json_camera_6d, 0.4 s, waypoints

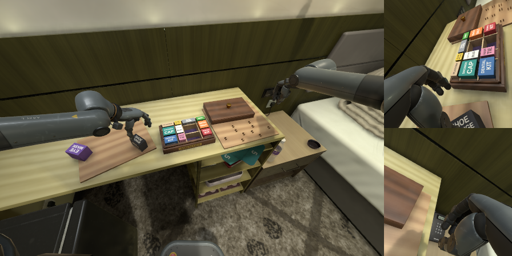R 431 -141 713, -1 69 72, 2 -72 69, 13, tips 17 32 124, 25 62 125, 6 62 124, -13 40 66. L -227 9 616, 0 68 73, -54 62 -57, 74, tips 16 -1 124, 28 -92 125, 6 -92 125, -13 -40 66. Base. Camera 563, 0 -69 -73
{"right": {"position": [0.431, -0.141, 0.713], "rotation": [-1.000, -0.019, 0.004, 0.016, -0.721, 0.693], "gripper": 0.013, "thumb": [0.017, 0.032, 0.124], "index": [0.025, 0.062, 0.125], "middle": [0.006, 0.062, 0.124], "ring": [-0.013, 0.040, 0.066]}, "left": {"position": [-0.227, 0.009, 0.616], "rotation": [0.843, 0.392, -0.368, -0.537, 0.617, -0.575], "gripper": 0.074, "thumb": [0.016, -0.001, 0.124], "index": [0.028, -0.092, 0.125], "middle": [0.006, -0.092, 0.125], "ring": [-0.013, -0.040, 0.066]}, "base": [0.000, 0.000, 0.000]}

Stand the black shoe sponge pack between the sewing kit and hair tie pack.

{"right": {"position": [0.431, -0.142, 0.713], "rotation": [-1.000, -0.018, 0.005, 0.016, -0.721, 0.693], "gripper": 0.013, "thumb": [0.017, 0.032, 0.124], "index": [0.025, 0.062, 0.125], "middle": [0.006, 0.062, 0.124], "ring": [-0.013, 0.040, 0.067]}, "left": {"position": [-0.247, 0.033, 0.626], "rotation": [0.805, 0.428, -0.410, -0.593, 0.584, -0.554], "gripper": 0.074, "thumb": [0.017, -0.001, 0.124], "index": [0.028, -0.092, 0.125], "middle": [0.006, -0.092, 0.125], "ring": [-0.013, -0.040, 0.066]}, "base": [0.000, 0.000, 0.000]}
